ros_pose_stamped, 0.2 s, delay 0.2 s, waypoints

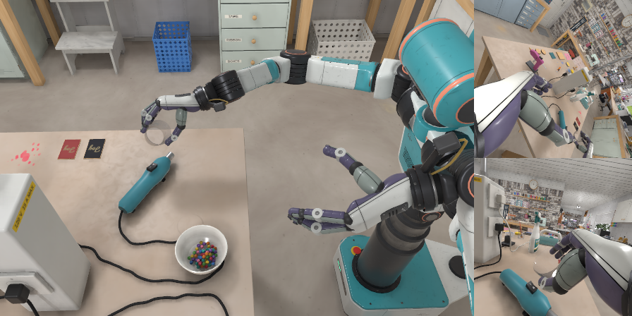R 784 -34 1005, 52 48 -70, 84 -17 51, 52, tips 16 12 123, 21 79 123, 4 78 123, -12 77 119, -28 73 108. L 470 299 1224, 75 -64 -17, -55 -74 40, 93, tips 15 10 122, 21 -103 119, 4 -105 123, -13 -106 119, -28 -101 98. Camera 597 637 1673, -2 -66 -75, -100 3 0
right_pose: {position: {x: 0.7839, y: -0.0343, z: 1.0054}, orientation: {x: 0.662, y: 0.642, z: 0.385, w: 0.008}}
right_gripper: {position: 0.0520}
right_thumb: {thumb_x: 0.0156, thumb_y: 0.0116, thumb_z: 0.1229}
right_index: {index_x: 0.0210, index_y: 0.0790, index_z: 0.1230}
right_middle: {middle_x: 0.0037, middle_y: 0.0783, middle_z: 0.1234}
right_ring: {ring_x: -0.0123, ring_y: 0.0766, ring_z: 0.1194}
right_little: {little_x: -0.0280, little_y: 0.0730, little_z: 0.1078}
left_pose: {position: {x: 0.4697, y: 0.2995, z: 1.2237}, orientation: {x: 0.756, y: -0.112, z: 0.544, w: 0.346}}
left_gripper: {position: 0.0931}
left_thumb: {thumb_x: 0.0150, thumb_y: 0.0097, thumb_z: 0.1220}
left_index: {index_x: 0.0213, index_y: -0.1034, index_z: 0.1191}
left_middle: {middle_x: 0.0040, middle_y: -0.1049, middle_z: 0.1229}
left_ring: {ring_x: -0.0126, ring_y: -0.1056, ring_z: 0.1194}
left_little: {little_x: -0.0284, little_y: -0.1015, little_z: 0.0984}

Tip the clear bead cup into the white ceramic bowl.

right_pose: {position: {x: 0.8064, y: -0.0926, z: 0.9897}, orientation: {x: 0.700, y: 0.570, z: 0.413, w: -0.116}}
right_gripper: {position: 0.0379}
right_thumb: {thumb_x: 0.0166, thumb_y: 0.0370, thumb_z: 0.1178}
right_index: {index_x: 0.0207, index_y: 0.0642, index_z: 0.1218}
right_middle: {middle_x: 0.0041, middle_y: 0.0699, middle_z: 0.1210}
right_ring: {ring_x: -0.0122, ring_y: 0.0744, ring_z: 0.1192}
right_little: {little_x: -0.0279, little_y: 0.0740, little_z: 0.1081}
left_pose: {position: {x: 0.4701, y: 0.2996, z: 1.2231}, orientation: {x: 0.756, y: -0.112, z: 0.544, w: 0.345}}
